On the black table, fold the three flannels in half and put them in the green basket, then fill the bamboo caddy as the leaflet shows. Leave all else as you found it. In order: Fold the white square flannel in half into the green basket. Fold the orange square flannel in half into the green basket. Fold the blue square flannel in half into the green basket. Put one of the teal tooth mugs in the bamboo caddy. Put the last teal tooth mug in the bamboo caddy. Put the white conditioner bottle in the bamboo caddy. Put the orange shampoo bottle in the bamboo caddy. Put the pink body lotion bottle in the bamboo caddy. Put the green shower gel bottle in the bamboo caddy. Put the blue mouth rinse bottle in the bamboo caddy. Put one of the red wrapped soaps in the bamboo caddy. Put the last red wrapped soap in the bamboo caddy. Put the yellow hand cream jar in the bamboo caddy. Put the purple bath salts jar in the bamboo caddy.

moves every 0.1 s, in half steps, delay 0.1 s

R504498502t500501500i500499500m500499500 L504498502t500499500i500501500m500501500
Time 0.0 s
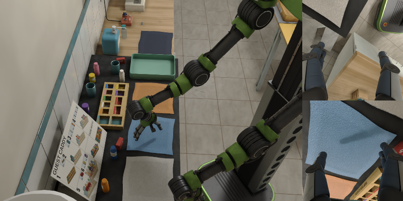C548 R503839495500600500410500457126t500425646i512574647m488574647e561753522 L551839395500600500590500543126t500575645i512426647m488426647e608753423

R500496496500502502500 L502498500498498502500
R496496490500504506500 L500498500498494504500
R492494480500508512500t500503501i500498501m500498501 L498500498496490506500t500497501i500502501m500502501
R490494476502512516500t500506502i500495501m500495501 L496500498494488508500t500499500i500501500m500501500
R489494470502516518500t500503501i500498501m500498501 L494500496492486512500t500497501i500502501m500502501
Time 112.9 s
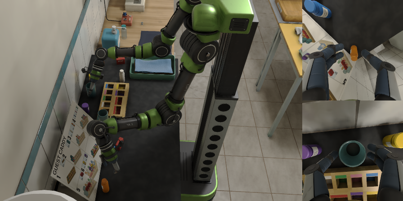C548 R415838578466594502505500600072t500455645i512544647m488544646e521772599 L461819430500600500567500426043t500530646i512471647m488470647e527776478

Rt500506500i500495500m500495500
hold
Ri500495500m500495500
Rt500505500i500495500m500495500
Rt500505500i500495500m500495500
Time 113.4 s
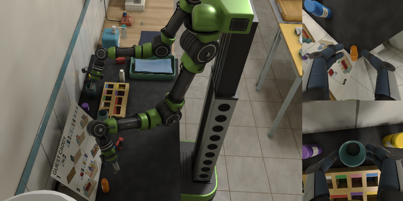C548 R415838578466594502505500600060t500461645i512538647m488538646e521772599 L461819430500600500567500426043t500530646i512471647m488470647e527776478

Rt500505500i500495500m500495500
Rt500505500i500495500m500495500
Rt500505500i500495500m500495500
Rt500499500i500495500m500495500
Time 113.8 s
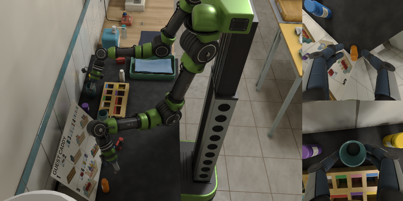C548 R415838578466594502505500600051t500466645i512533647m488533647e521772598 L461819430500600500567500426043t500530646i512471647m488470647e527776478

Rt500502500i500498500m500498500
Rt500507499i500496499m500496499
Rt500513498i500494499m500494499
Ri500493499m500493499
Rt500512497i500491498m500491498
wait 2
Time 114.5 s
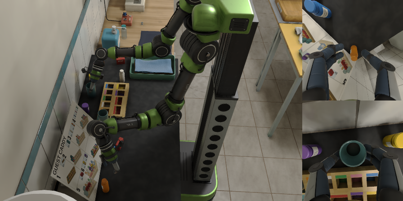C548 R415838578466594502505500600048t500468645i512533647m488533646e521772598 L461819430500600500567500426043t500530646i512471647m488470647e527776478

R503488501t500511498
R503478501
R503466501
R504460500
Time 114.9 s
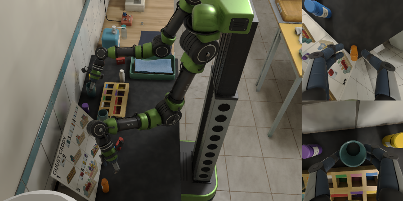C548 R415836578466594502505500600048t500467645i512533647m488533646e521773599 L460819430500600500567500426043t500530646i512471647m488470647e527776478

R514456497
R527456495
R540458491
R551462485501500502500
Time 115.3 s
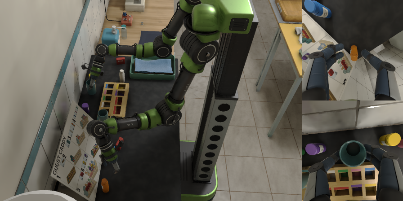C548 R418829577466594502505500600048t500467645i512533647m488533646e525774598 L460819430500600500567500426043t500530646i512471647m488470647e527776478

R560470481
R566480475501502502500
R571488472499500503500
R573496472
